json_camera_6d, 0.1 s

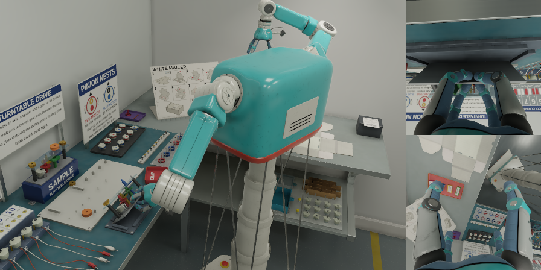R 270 -376 1785, -6 89 46, -71 28 -64, 126, tips 0 -73 123, 72 0 123, 0 72 123, -72 0 123. L -245 247 1400, -77 40 51, 13 87 -48, 12, tips 0 11 121, 11 0 122, 0 -14 122, -13 0 122. Base. Camera 925, 5 -89 -46
{"right": {"position": [0.270, -0.376, 1.785], "rotation": [0.701, 0.365, -0.613, -0.711, 0.284, -0.643], "gripper": 0.126, "thumb": [0.000, -0.073, 0.123], "index": [0.072, 0.000, 0.123], "middle": [0.000, 0.072, 0.123], "ring": [-0.072, 0.000, 0.123]}, "left": {"position": [-0.245, 0.247, 1.400], "rotation": [0.630, 0.301, 0.716, 0.132, 0.867, -0.480], "gripper": 0.012, "thumb": [0.000, 0.011, 0.121], "index": [0.011, 0.000, 0.122], "middle": [0.000, -0.014, 0.122], "ring": [-0.013, 0.000, 0.122]}, "base": [0.000, 0.000, 0.000]}

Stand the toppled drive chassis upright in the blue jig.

{"right": {"position": [0.270, -0.376, 1.785], "rotation": [0.701, 0.365, -0.613, -0.711, 0.284, -0.643], "gripper": 0.126, "thumb": [0.000, -0.073, 0.123], "index": [0.072, 0.000, 0.123], "middle": [0.000, 0.072, 0.123], "ring": [-0.072, 0.000, 0.123]}, "left": {"position": [-0.242, 0.245, 1.398], "rotation": [0.630, 0.301, 0.716, 0.131, 0.868, -0.480], "gripper": 0.011, "thumb": [0.000, 0.011, 0.120], "index": [0.011, 0.000, 0.122], "middle": [0.000, -0.014, 0.123], "ring": [-0.013, 0.000, 0.123]}, "base": [0.000, 0.000, 0.000]}
